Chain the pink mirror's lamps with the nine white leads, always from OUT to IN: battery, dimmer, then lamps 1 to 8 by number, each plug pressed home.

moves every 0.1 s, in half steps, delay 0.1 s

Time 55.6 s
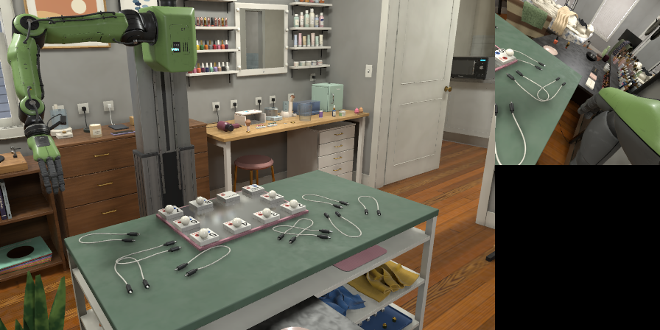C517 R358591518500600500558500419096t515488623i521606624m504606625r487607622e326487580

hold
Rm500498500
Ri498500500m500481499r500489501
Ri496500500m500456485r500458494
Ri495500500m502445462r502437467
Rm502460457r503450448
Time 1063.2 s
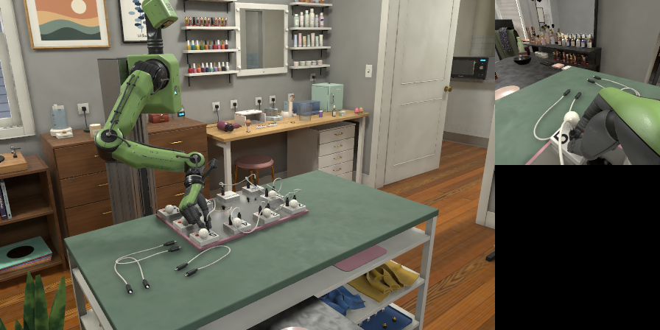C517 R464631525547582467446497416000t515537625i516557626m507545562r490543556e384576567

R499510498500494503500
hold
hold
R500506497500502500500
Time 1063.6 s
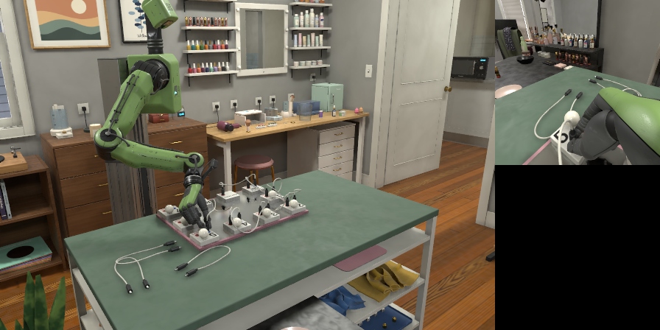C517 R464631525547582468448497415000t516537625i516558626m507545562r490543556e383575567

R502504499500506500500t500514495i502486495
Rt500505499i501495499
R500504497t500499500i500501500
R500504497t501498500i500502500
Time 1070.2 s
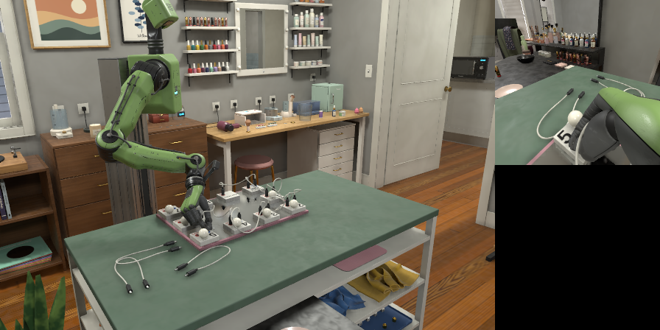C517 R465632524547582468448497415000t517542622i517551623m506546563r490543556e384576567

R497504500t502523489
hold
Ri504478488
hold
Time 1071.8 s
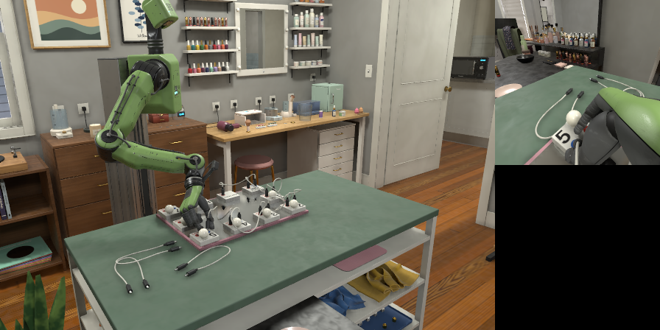C517 R464632524547582468448497415013t515526625i515565626m506543574r490540566e384576567

hold
Ri500502500
R500498500
R498494504
R496490508497500500500
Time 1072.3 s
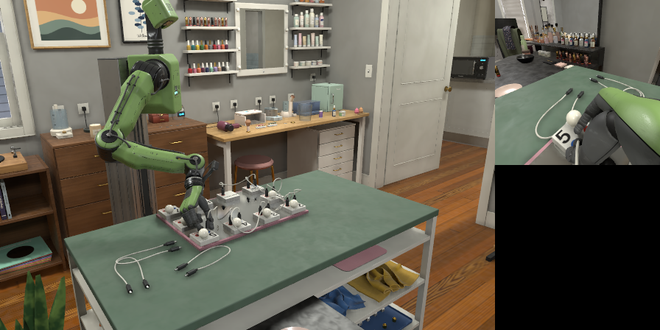C517 R464632524547582468448497415012t515528625i515565625m506543574r490540566e384576567

R495488509
R496490508i500499500
R499494506
hold
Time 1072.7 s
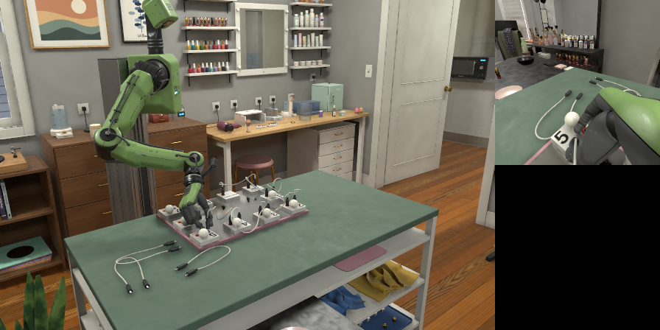C517 R464630526547582467448496415012t515528625i515566625m506543574r490540566e383574566

hold
hold
hold
hold
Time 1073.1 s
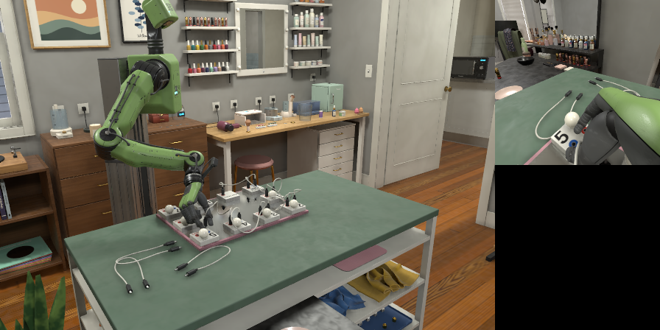C517 R464630526547582467448496415012t515528625i515565625m506543574r490540566e383574566

hold
hold
R499496508
R501494517
R500490526
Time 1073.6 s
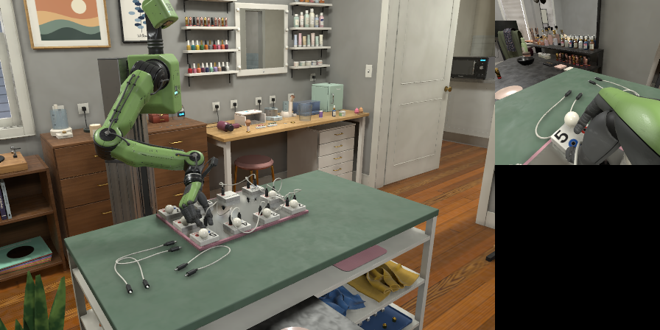C517 R464629527547582467448496415012t515528625i515565625m506543574r490540566e383574566

R500490531501500502500
R497490534
R494492534503500500500
R493494526
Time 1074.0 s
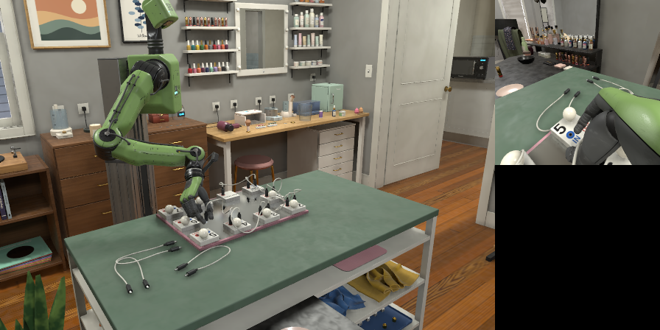C517 R463627533547582469448497415012t515528625i515565625m506543574r490540566e382575567

R493496519
R496498511
hold
R501500502
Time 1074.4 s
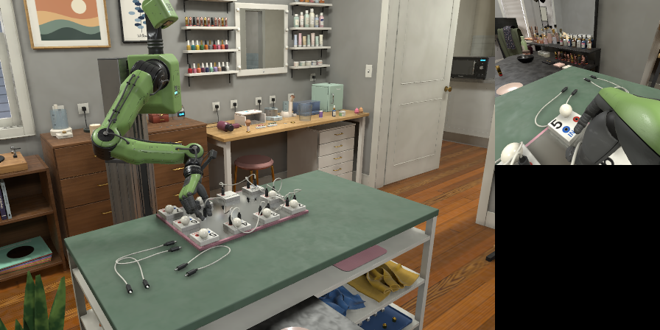C517 R462627536547583469448498415012t515528625i515565625m506543574r490540566e381575567

hold
R504500502
R520498515504498499500
R540498529509498498500
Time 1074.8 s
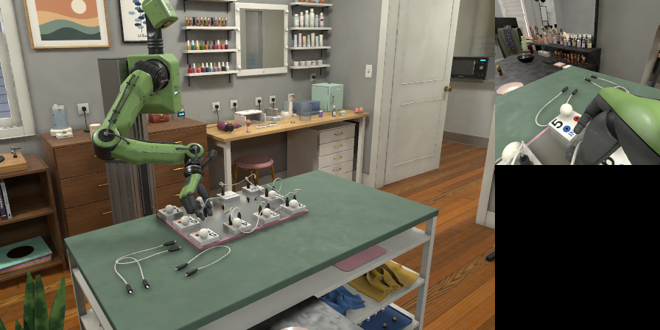C517 R463627537547583470448498414012t515528625i515565625m506543574r490540566e381575567

R553504539513496497500
R554512541514496499500
R548520536514496499500
R537522526512496498500
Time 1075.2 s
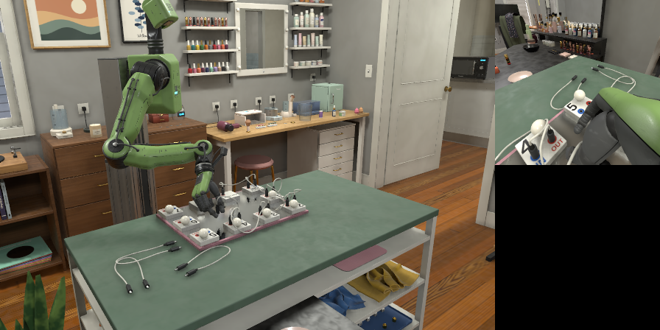C517 R473628545549585479450507413012t515528625i515565625m506543574r490540566e387585574

R520522517507496499500
R502518509504498499500
R489516509
R482514512502500499500
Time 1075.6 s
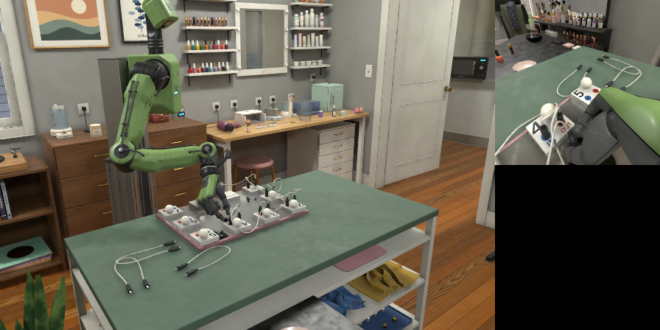C517 R477632548550585484452512413012t515528625i515565625m506543574r490540566e391590578

R478510518
R477504522501500502500
R471502524
R471500524
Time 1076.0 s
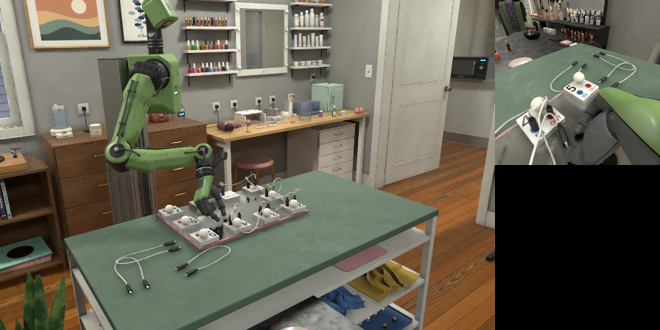C517 R472634552550585485452513413012t515528625i515565625m506543574r490540566e387589579

R480498514
hold
hold
R501502502
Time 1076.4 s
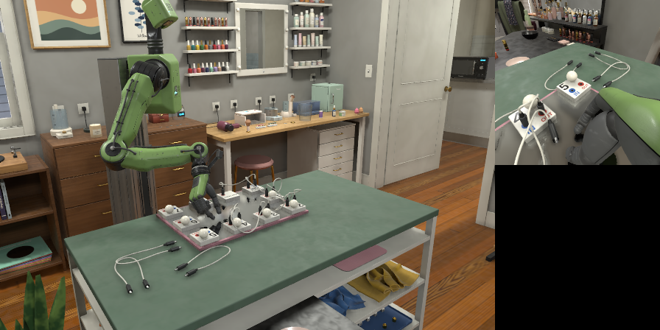C517 R468633554550586485452513413012t515528625i515565625m506543574r490540566e383588578

hold
hold
R490476498494500499500
R481450495487502500500
R478428489483504501500
